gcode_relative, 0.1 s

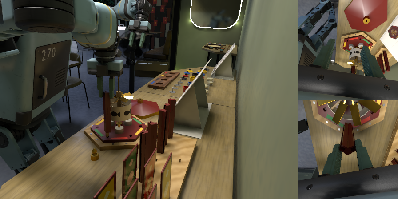R 325 -110 203, 0 -1 -100, 100 -2 0, 27. L 357 353 320, -13 -40 -91, 95 -32 1, 50. Base. Camera 533 -796 468, -7 93 -37, 99 9 4

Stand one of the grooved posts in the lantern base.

T1 G91 G1 X0.2 Y-0.1 Z-2.7 A0.0 B0.0 C0.0 S0.2
